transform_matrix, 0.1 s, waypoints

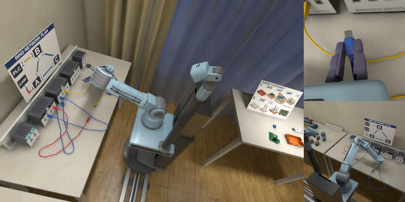R 622 -179 93, 80 18 -57, 21 -98 -1, 15. Base. Camera 195 690 1105, -8 -63 -77, -96 -15 22
matrix: 0.564 0.214 0.798 0.622 0.114 -0.977 0.181 -0.179 0.818 -0.011 -0.575 0.093; gripper: 0.015
base: 0.000 0.000 0.000

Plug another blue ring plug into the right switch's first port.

matrix: 0.577 0.026 0.817 0.665 0.008 -1.000 0.026 -0.173 0.817 -0.009 -0.576 0.084; gripper: 0.000
